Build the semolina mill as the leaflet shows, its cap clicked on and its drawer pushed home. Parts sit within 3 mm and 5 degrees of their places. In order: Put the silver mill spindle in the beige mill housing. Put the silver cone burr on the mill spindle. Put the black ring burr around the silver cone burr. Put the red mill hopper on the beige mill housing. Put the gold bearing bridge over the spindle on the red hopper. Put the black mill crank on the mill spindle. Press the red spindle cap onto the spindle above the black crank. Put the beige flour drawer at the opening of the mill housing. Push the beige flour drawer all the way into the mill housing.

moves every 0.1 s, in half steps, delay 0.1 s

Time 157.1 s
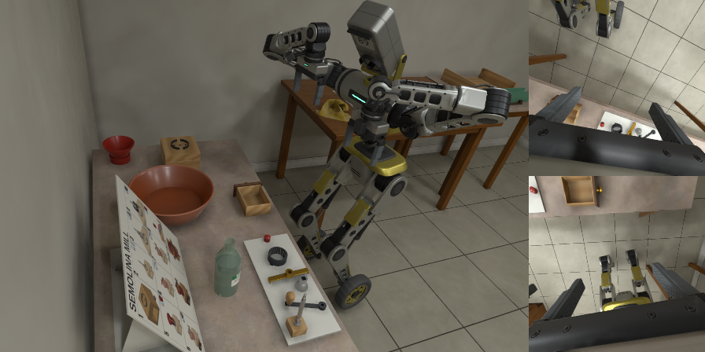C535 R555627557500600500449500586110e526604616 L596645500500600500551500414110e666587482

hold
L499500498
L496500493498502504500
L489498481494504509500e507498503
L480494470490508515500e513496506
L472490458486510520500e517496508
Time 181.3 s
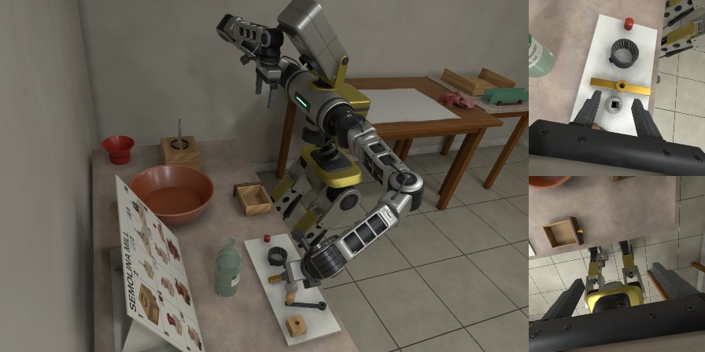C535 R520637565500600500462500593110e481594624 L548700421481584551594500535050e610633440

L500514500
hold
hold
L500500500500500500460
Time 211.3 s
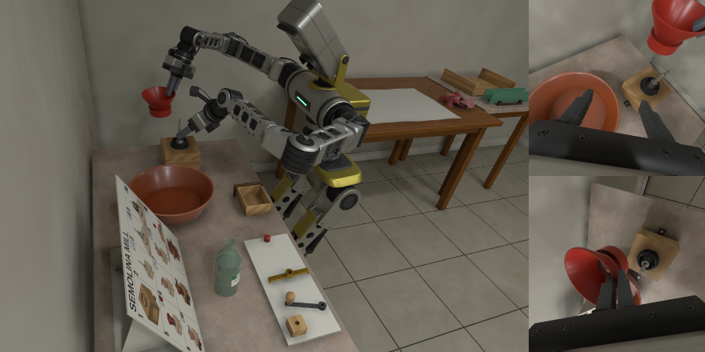C535 R437644568471589465556546569005e481617649 L458653521437572529543500590075e541622453

R578522502
R545546501502498496500
R516564500
R501572497
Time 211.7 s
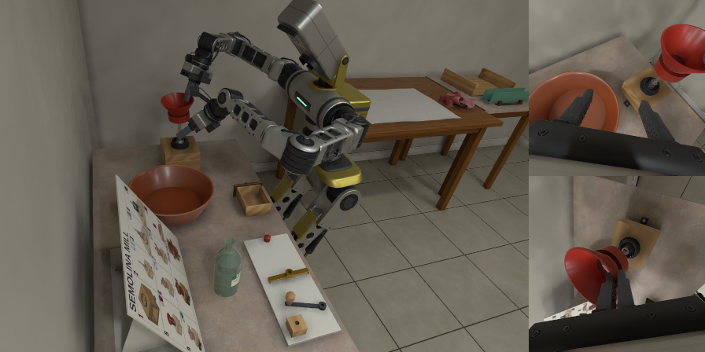C535 R451651569473590467557543570005e484617654 L458653521437572529543500591075e541622453

R499572498
R500566500
R500560500
R500546500
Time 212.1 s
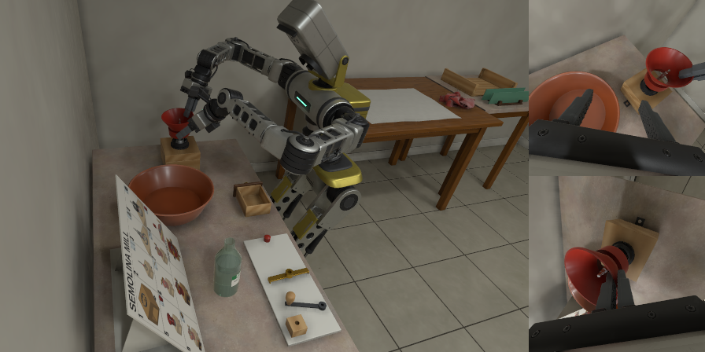C535 R450666568473591467557542570005e484623656 L458653521437572529542500591075e541622453

R500528500
R501512502
hold
hold
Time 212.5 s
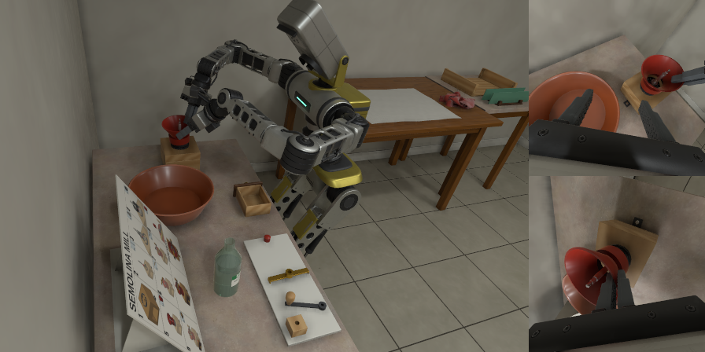C535 R450671569473591467557542570005e484626656 L458653521437572529543500591075e541622453

hold
R499502498
R498506497
R498510497502500499500
R499510498e498494497
R500510500
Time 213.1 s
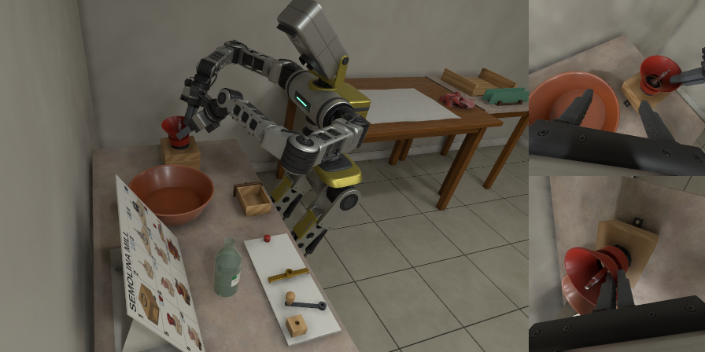C535 R450673568474591467557542570005e484626655 L458653521437572529542500591075e541622453

R500508500
R501508502
R501506502
R502504503
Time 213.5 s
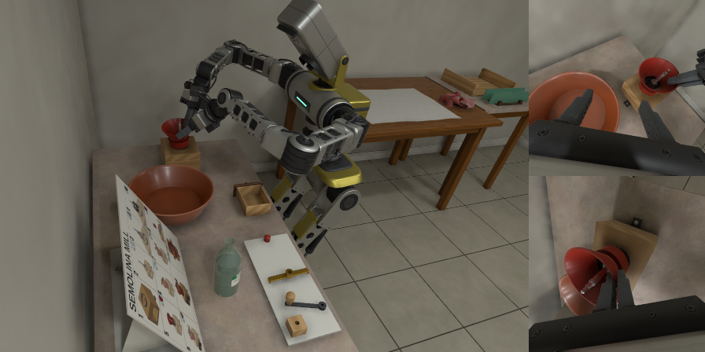C535 R450675568474591468557541571005e484626655 L458653521437572529542500591075e541622453

R503504505498502501500
R503506505497502502500
R504506502495500503500
R504508502494498506500
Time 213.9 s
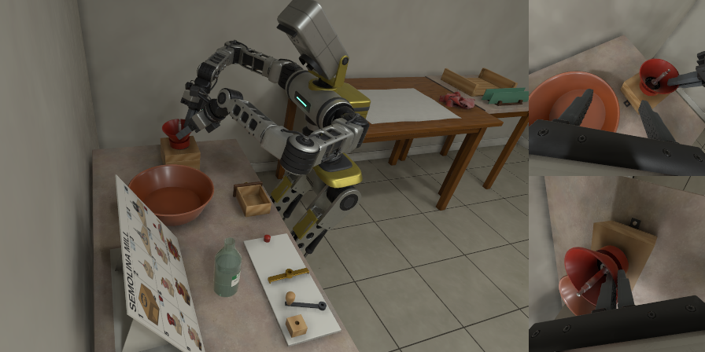C535 R451676569473590467558543570005e485627657 L458653521437572529543500591075e541622453

R502508503492500507500
R502508503492500507500
R501508502492500507500
R503510501493500504500
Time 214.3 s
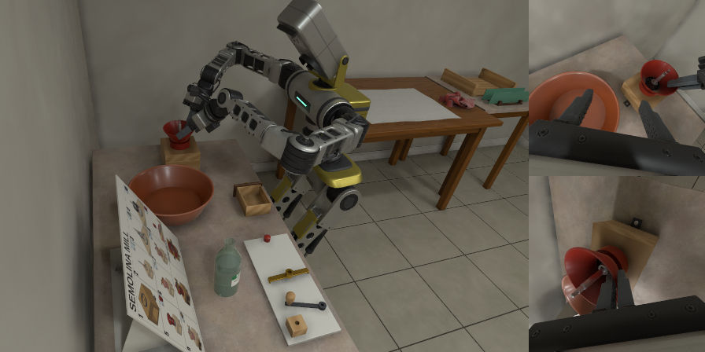C535 R451678570469587462555549568005e487628660 L458653521437572529543500591075e541622453

R501508502
hold
R500504500500500500500
hold
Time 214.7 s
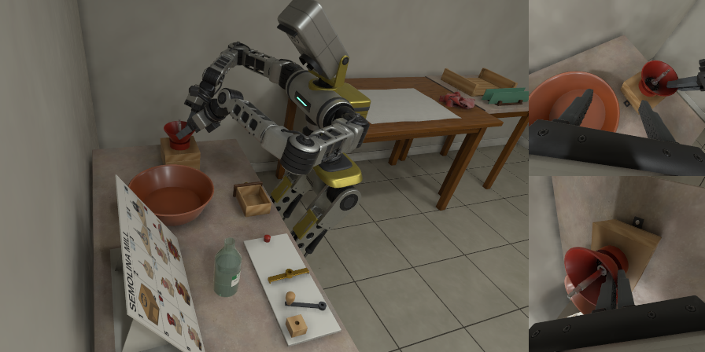C535 R451679570467585459554552566005e488629662 L458653521437572529542500591075e541622453

R500500500
L500500500
hold
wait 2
R500500500500500500517 L512502488500492500467
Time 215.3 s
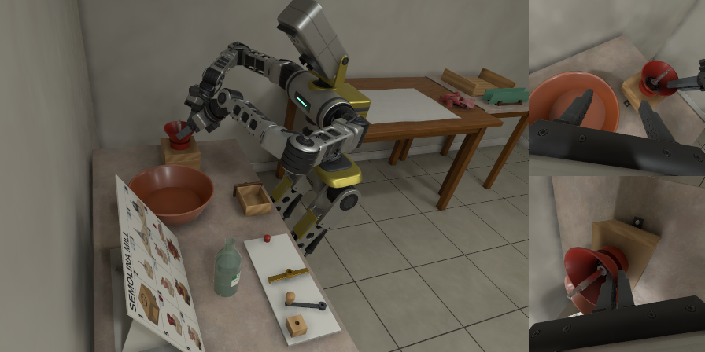C535 R451679570467585459554552566005e489629662 L458653521437572529543500591075e541622453

L524506474500486500500
R503492505 L538512458500482500500
R508482509 L548518445500480500500
R514468515 L561524435500478500500
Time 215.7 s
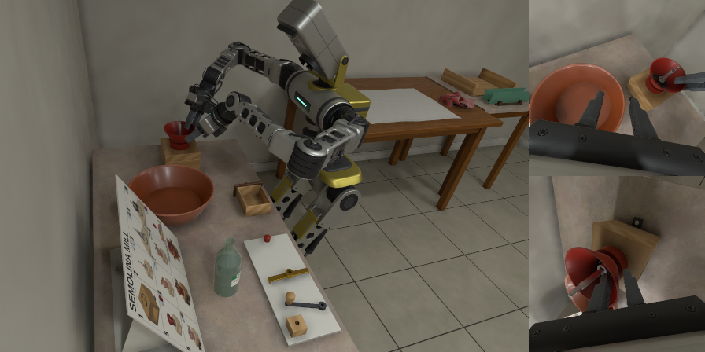C535 R452678570467585459554552566022e489629662 L464655515434572522533500595042e546623449

R515456521 L571528424502478499500
R504446526 L574530422502480499500e596512458
R488440531 L576530421499482498500
R463440539 L575530424499484498500
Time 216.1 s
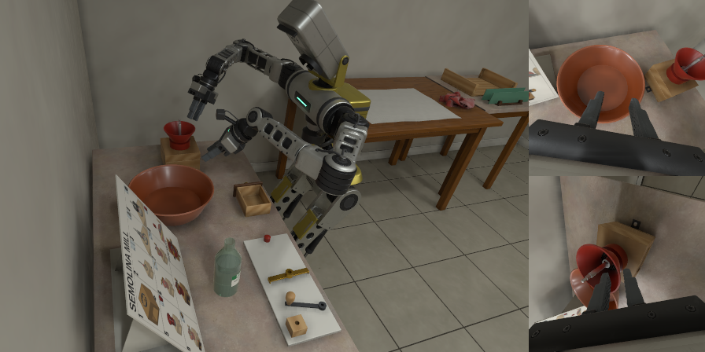C535 R454667575467585459554552566022e493627666 L479661499431571512517500598042e564626440

R441444545 L577534423499486498500
R429450545 L576534421500486500500
R428458544 L574532422500486500500
R434472538 L575532424499488498500
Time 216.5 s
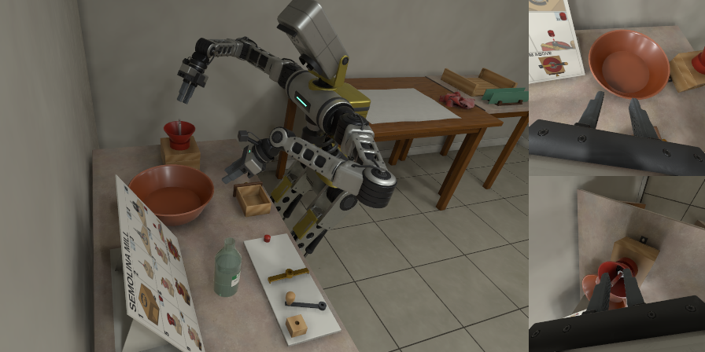C535 R441656585467585459554552566022e495625668 L496668482430571504506500600042e589630436

R445486529 L575534424499490498500
R462502518 L576534421502488499500
R479512508 L576534421502488499500
R490510503 L575536424500488500500e602496553
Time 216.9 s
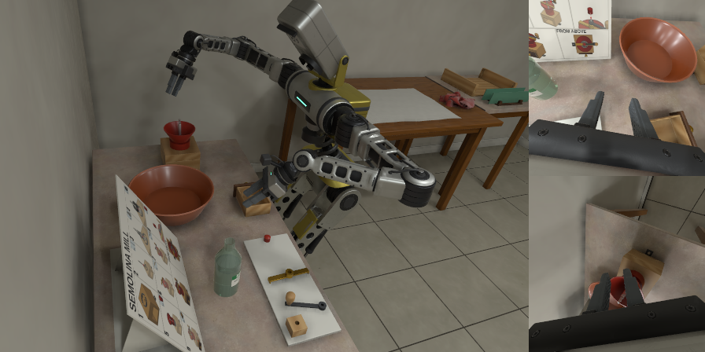C535 R431654590468585459554552566022e493625666 L513675465430572498497500600042e616630442

Re500494500 L574536422500486500500e587496559
R500500500 L574536422500484500500e574492556
L574538422499484498500e559486551
L573542423499482498500
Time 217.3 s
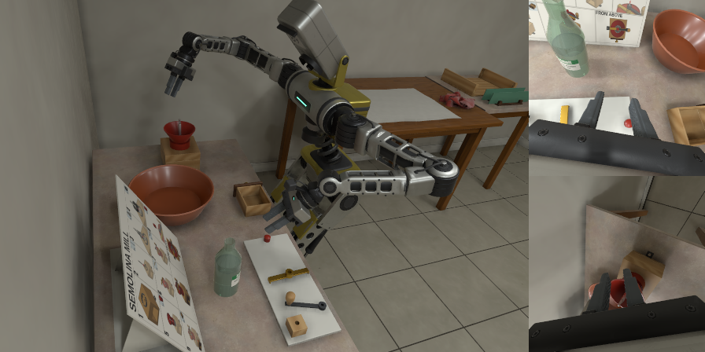C535 R430654590467585459554552566022e493624666 L529683448431572491487500599042e636629454

L569544425500480500500
L558542434500478500500
L544540445500476500500
L527534463500478500500
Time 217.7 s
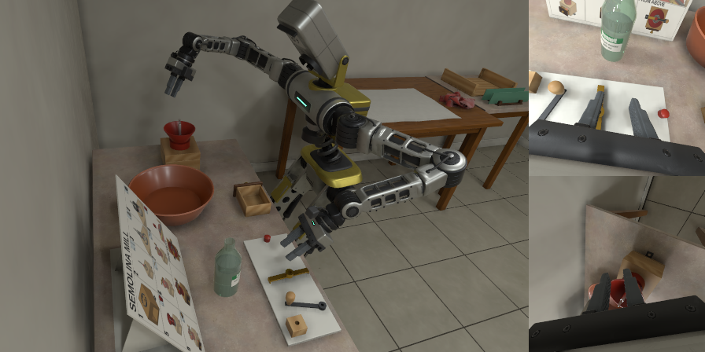C535 R430655590467585459554552566022e493624666 L543692433433572480472500596042e644626462

L514526477500480500500
L505514490
L501504497
L500502500
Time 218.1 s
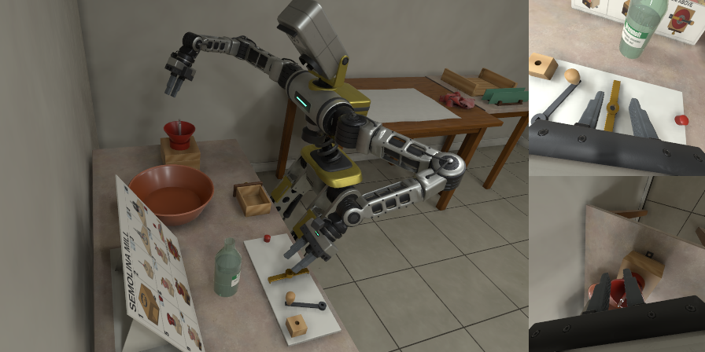C535 R430655590467585459554552566022e493624666 L546697429435572473461500592042e645629463

hold
L500502500
L500512500
L500524500
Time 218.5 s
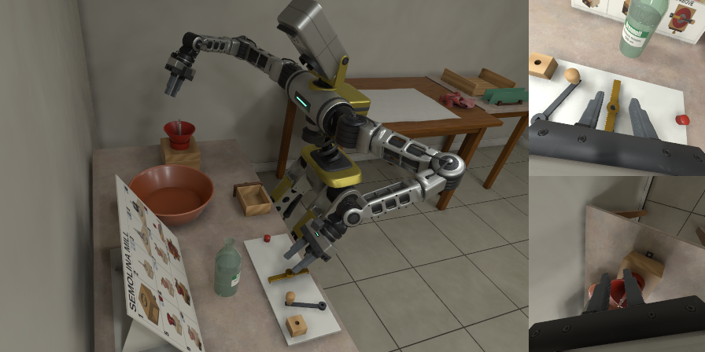C535 R430655590467585459554552566022e493624666 L546698429436572473461500592042e645629463

L499534498
L499540498
L500534500
L500522500
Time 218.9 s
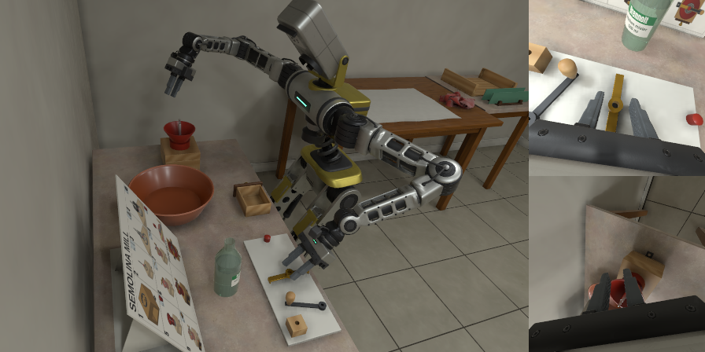C535 R430655590467585459554552566022e493624666 L546705429436572473461500592042e643632461

L501512502
hold
hold
L500498500499500498460
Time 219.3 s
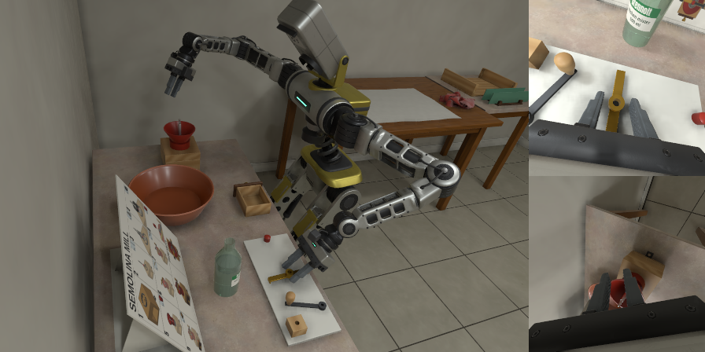C535 R430655590467585459554552566022e493624666 L546707429436572473461500592042e643634461

L500500500499500498460
L500500500500500500472
hold
hold
hold
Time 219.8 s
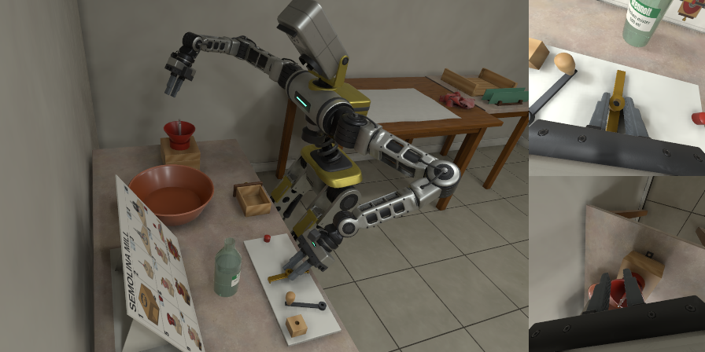C535 R430655590467585459554552566022e493624666 L546707429436572473461500592023e643634461

L498486501500508500500
L495470508501516502500
L481458526499528503500
L464452545499536503500e478444483
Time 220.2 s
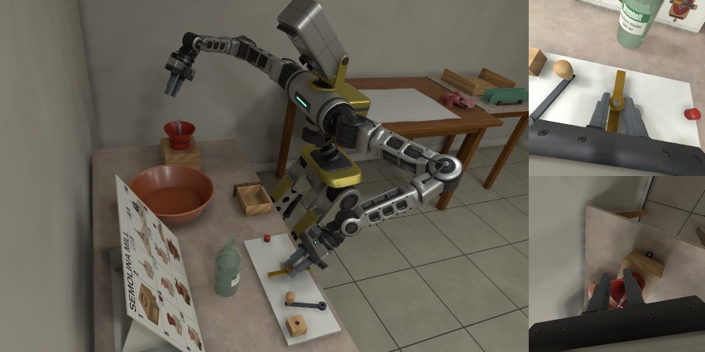C535 R430655590467585459554552566022e493624666 L545703430434572479469500595023e642629459

L450452563499538503500e478466483
L442450575500536504500e482492485
L438452582500534504500
L434456584499530503500
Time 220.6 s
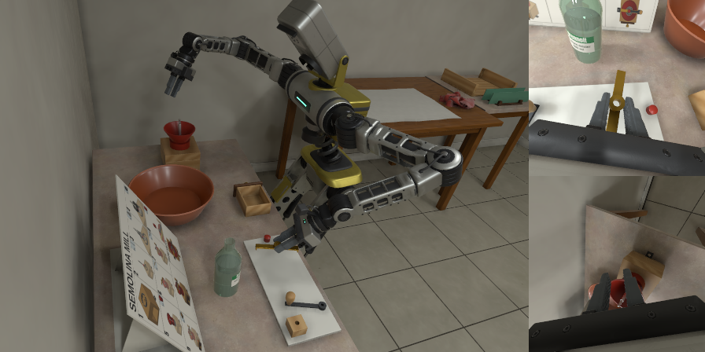C535 R430655590467585459554552566022e493624666 L534693444429570498496500600023e637621456

L433460585499524503500
L434460584501522502500
L435462586501522502500
L435462586499520503500
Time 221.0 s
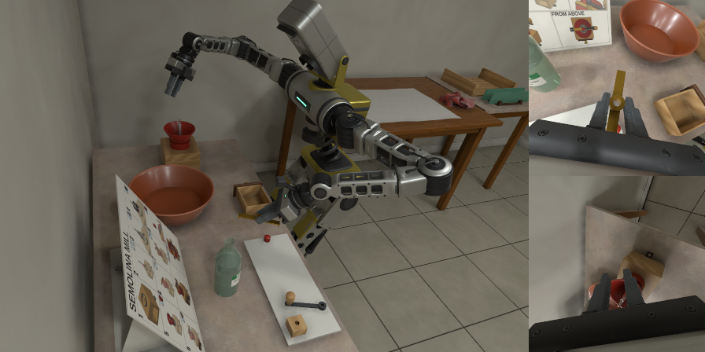C535 R430655590467585459554552566022e493624666 L520684463429569511515500599023e629625449

L434464584499518503500
L434464584501518502500
L434466584501516502500
L434466584501516502500
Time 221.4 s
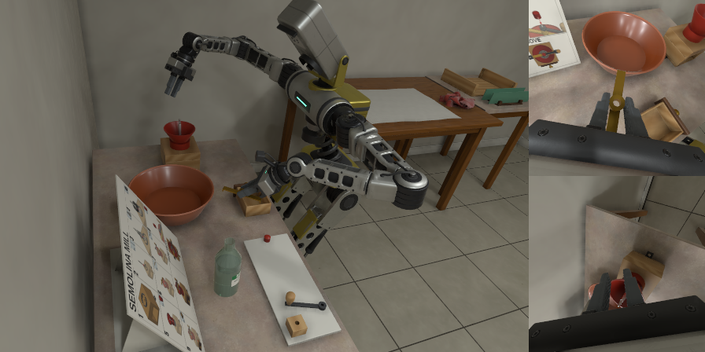C535 R430655590467585459554552566022e493624666 L505676481430568521529500596023e612631440

L434466584501516502500e380512484
L434466584501516502500
L434466584501516502500
L434470584501516502500
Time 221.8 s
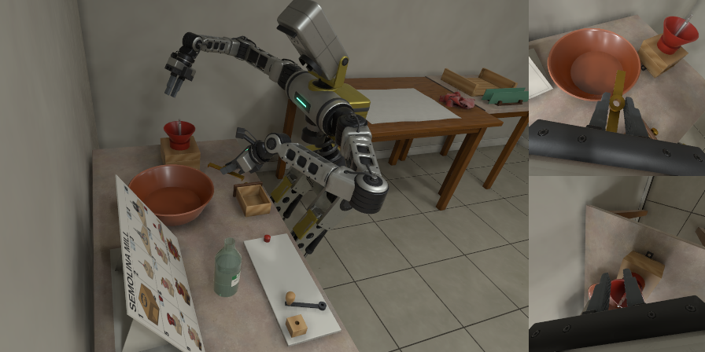C535 R430655590467585459554552566022e493625666 L491669500433568530540500592023e586635436

L434470584501516502500
L435470586501518502500
L435470586502518503500
L435470586502520503500e405486548
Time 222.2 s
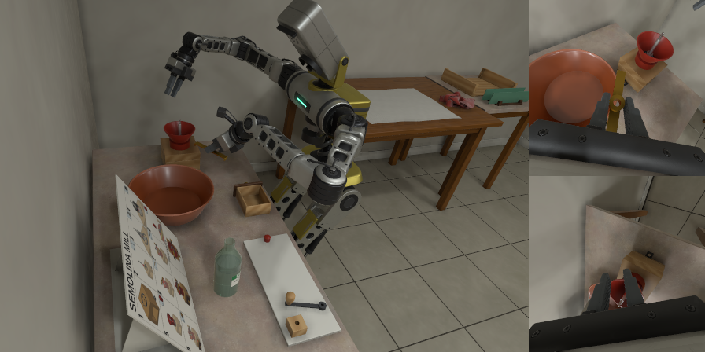C535 R430654590467585459554552566022e493625666 L476663518437567538552500586023e560635442

L435474586501522502500e409482555
L434476587499522503500
L434478587502524503500
L435478586502528503500
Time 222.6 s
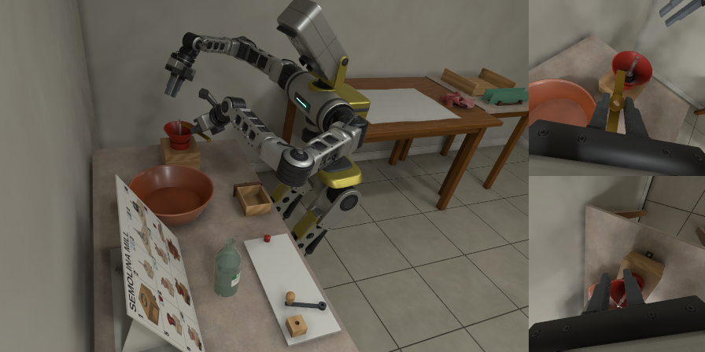C535 R430655590467585459554552566022e493625666 L462657537443566548565500576023e540632453

L437486585502532503500
L439496584502536503500
L448508572504540502500
L462516556504540502500
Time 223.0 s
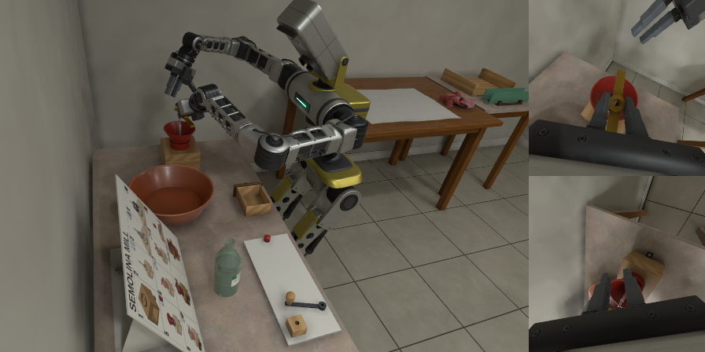C535 R430655590467585459554552566022e493625666 L448655556457565562582500557023e525633471

L479524534505534504500
L492524517504526502500
L499516505501516502500
hold
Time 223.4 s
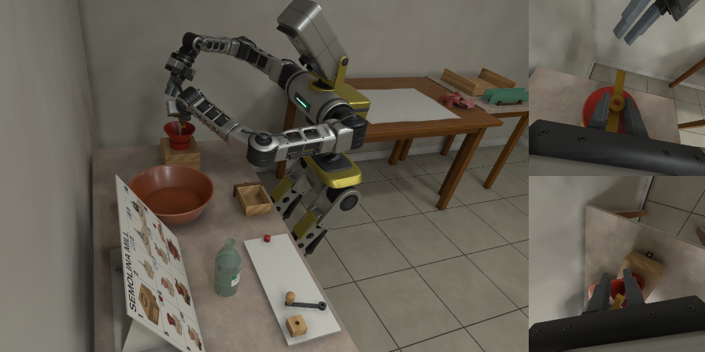C535 R430655590467585459554552566022e493625666 L444660563472563573593500536023e519639483

L502500499500500500500
hold
L499500498
L497504499503500501500
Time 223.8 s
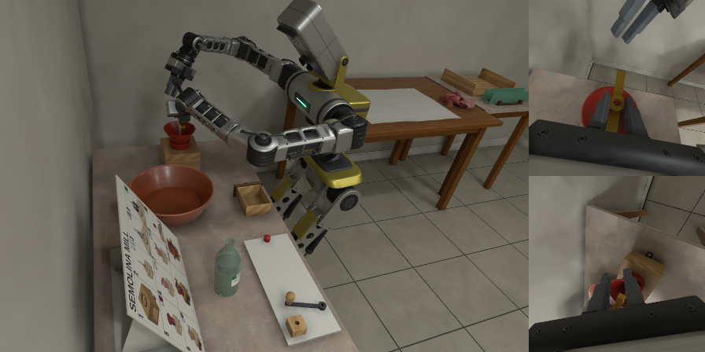C535 R430655590467585459554552566022e493625666 L445660563472563573594500535023e519640484

L497508499
L497510499503500501500
L500512500
L500512500
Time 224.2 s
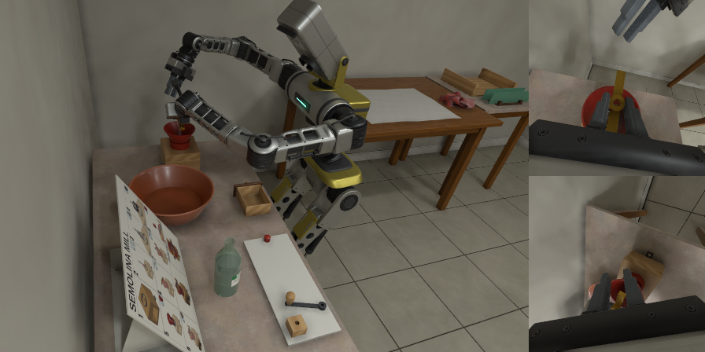C535 R430655590467585459554552566022e493625666 L444662563472561574594500535023e519641484

L500512500
L500510500
L502510499
L501510497
